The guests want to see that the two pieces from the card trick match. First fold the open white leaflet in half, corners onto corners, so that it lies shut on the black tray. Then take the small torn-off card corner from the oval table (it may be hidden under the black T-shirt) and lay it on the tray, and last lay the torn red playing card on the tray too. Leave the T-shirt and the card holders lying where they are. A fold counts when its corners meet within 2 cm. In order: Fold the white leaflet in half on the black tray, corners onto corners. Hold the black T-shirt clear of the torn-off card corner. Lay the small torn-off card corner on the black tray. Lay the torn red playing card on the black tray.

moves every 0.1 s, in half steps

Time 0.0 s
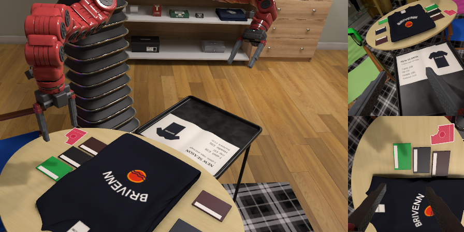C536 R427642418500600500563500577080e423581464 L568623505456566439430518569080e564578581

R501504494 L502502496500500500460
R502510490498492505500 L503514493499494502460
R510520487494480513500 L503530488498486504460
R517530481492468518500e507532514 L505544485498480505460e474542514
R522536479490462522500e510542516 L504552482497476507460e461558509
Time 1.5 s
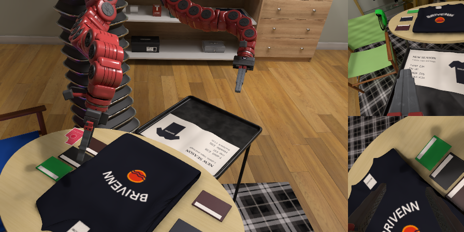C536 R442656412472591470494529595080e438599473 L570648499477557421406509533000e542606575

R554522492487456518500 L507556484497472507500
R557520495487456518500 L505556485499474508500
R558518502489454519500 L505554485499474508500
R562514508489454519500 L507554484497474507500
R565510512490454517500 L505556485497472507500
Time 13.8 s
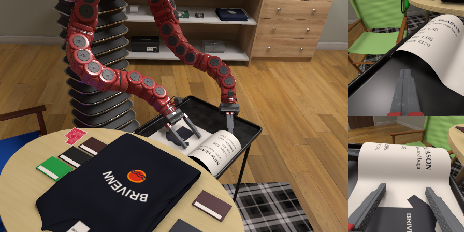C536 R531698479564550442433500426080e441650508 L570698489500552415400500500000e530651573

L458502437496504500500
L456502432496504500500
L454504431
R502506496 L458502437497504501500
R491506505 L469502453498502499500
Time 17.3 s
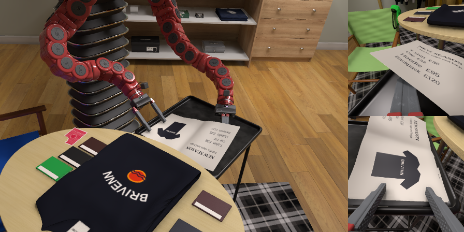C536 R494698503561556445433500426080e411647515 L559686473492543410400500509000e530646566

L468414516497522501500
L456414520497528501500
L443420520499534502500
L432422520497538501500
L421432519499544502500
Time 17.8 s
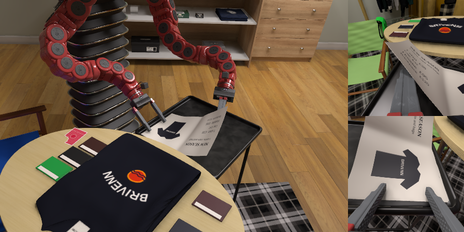C536 R494698503562556445433500426080e411647515 L552670477478542412403501525000e528642566

L415442523499544502500
L411462528502540501500
L407480535504532500500
L406498539505528498500e458514510
L407514541507524499500e451522515
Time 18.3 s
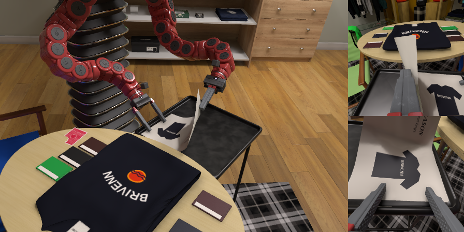C536 R494698503562556445433500426080e411647515 L533660484456543421413501549000e525640565

L416536541508518497500e449534525
L427558535511510494500e450544537
L443576529512504492500e459548547
L458588520514500493500e471548550
L480592511513496495500e481540542
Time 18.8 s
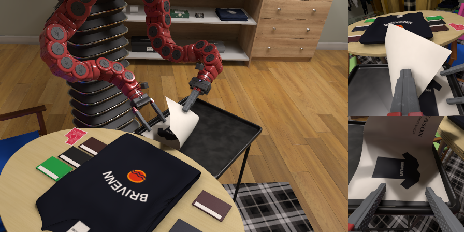C536 R494698503562556445433500425080e411647515 L520669492452549427416501555000e516648571

L497594501511494494500e490534531
L510588498509496495500
L515580496
L517574497503498497500
L517568497503498497500
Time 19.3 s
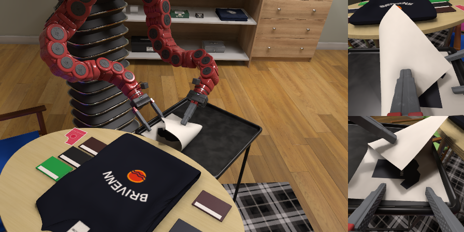C536 R494698503562556445433500425080e411647515 L520688492455555429415500553000e517653574

L512550497
hold
hold
hold
hold
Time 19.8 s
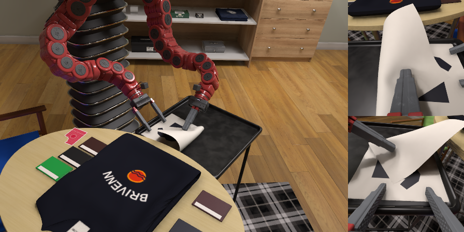C536 R494698503562556445433500425080e411647515 L521693492456556430415500553000e518654574

L506504505500506500500
L510504516500512500500
L516504523500516500500
L516506527503518499500
L516506527503518499500
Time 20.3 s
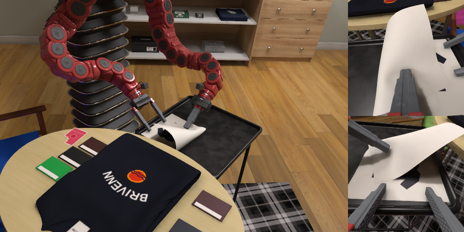C536 R494698503562556445433500425080e411647515 L523694496451556433419500559000e523653575

L518504528503518499500
L518504528500518500500
L516504527500518500500
L511504520
L507502508502508501500
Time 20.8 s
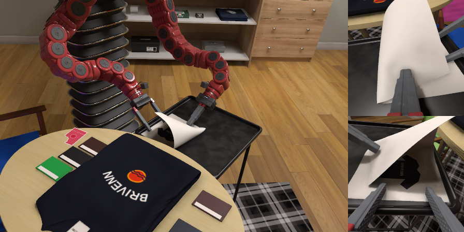C536 R494698503562556445433500426080e411647515 L526694502443556440427500569000e530651575

hold
hold
hold
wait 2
R497484501494502495500 L501506498
R496460505485502484500 L501508498
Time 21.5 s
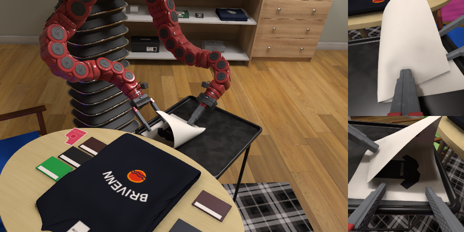C536 R494698503562556445433500426080e412647514 L527694502442556441428500569000e532650575

R497442507479502478500 L501508498
R500434504477502474500 L501508498
R505430502477504472500e595494470 L501508498
R516416498476504471500e566510490 Le500504511
R524402495477504472500e528522511
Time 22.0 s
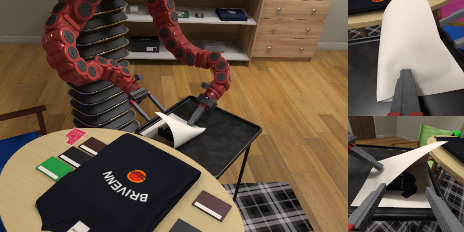C536 R494685505569536437433500426080e421646508 L527694502442556440428500569000e532650575

R526390490478506475500e495528531
R527388484479506478500e480522539
R522414486485506484500e486514535
hold
R509480491
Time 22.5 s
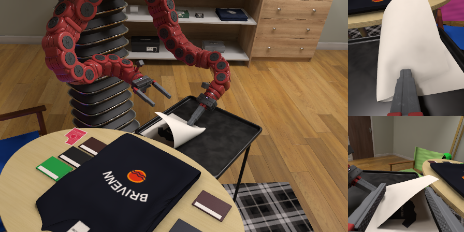C536 R498667504570519432430500428080e416650514 L527694502442556440428500569000e532650575

R504494491496500498500
hold
hold
hold
R517506486502498501500
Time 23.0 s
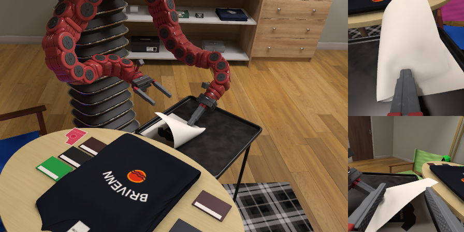C536 R498666504570517431430500428080e417650514 L527695502442556440428500569000e532650575

R530508476503498503500e477514542
R542508466505498504500
R545510463506498505500
R545524463511494509500e491514553
R540544465515492516500e496512547
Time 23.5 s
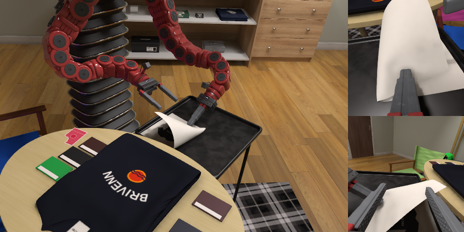C536 R505668499570522432430499428080e412653523 L527695502442556440428500569000e532650575

R525566474521488521500e494508537
R509580484524488524500e494500519 L501504498
R497590492524486524500e490498507
R490590498522488523500e492496494 L502502501
R486588498521488522500e495498491 L504502502
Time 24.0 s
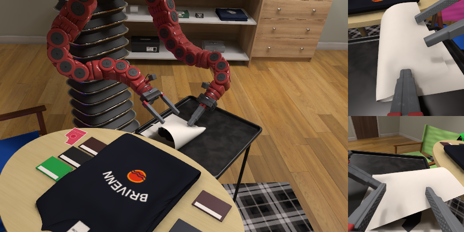C536 R508683496569542441436499423080e411654527 L527695502442556441428500569000e532650575

R487580499519490522500 L505502502
R489568500514492517500 L505502502
R492554499510496511500
R496540500507498508500 L502502501
R498530499
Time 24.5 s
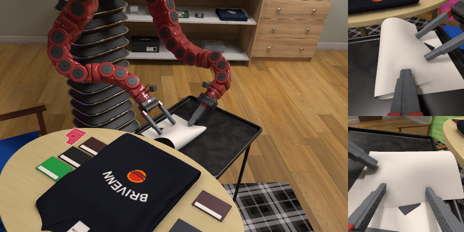C536 R505696496567554449439499421080e411654525 L528694503442556441428500569000e532650576

R501520498 L501502498
hold
R501508498
hold
hold
R491506505504500502500 L502488496500494500500
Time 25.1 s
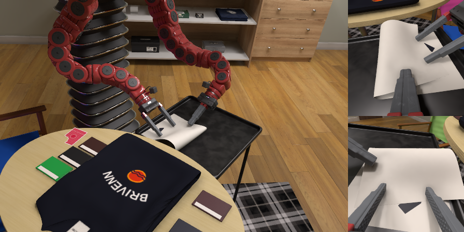C536 R505698496566555449439499420080e411654525 L528694503443556441428500569000e532650576

R484506510 L500474496500488500500
R482506516505504504500 L497464492500482500500
R484506517503508503500 L497462488500478500500
R488506517503512503500e508514532 L497462483500474500500
R493506516502516501500 L494464484500474500500
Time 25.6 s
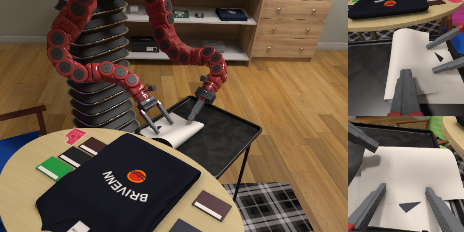C536 R503698500564557448437499422080e410655527 L527688502450557434420500560000e525652579

R496506518502518501500 L496472485500480500500
R497506516502518501500
R497506512 L500498496499496502500
hold
hold
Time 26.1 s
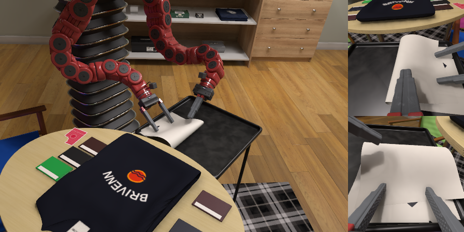C536 R502698503559557442430500429080e413658532 L527684501456556430415500553000e521652579

hold
R501506498502502501500
hold
hold
hold
L506524492500498500500
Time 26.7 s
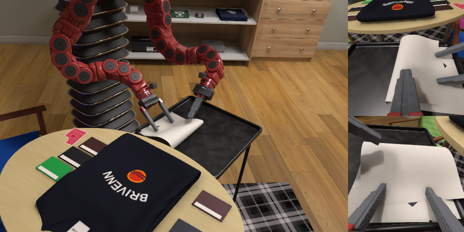C536 R502698503558557442429500429080e413658533 L527684501456556430415500553000e521652579

L511546485500494500500
L515558482
L515554482500494500500
L510544487
L507532490
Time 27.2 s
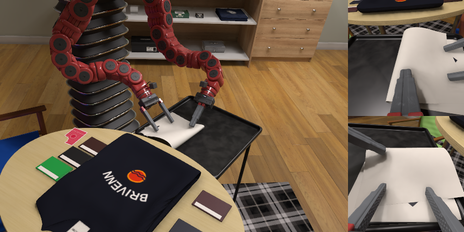C536 R502698503558557442429500429080e413658533 L529693498458555428414500550000e522654579

L503508493
L501486494
L492462488
L480450476
L458456452
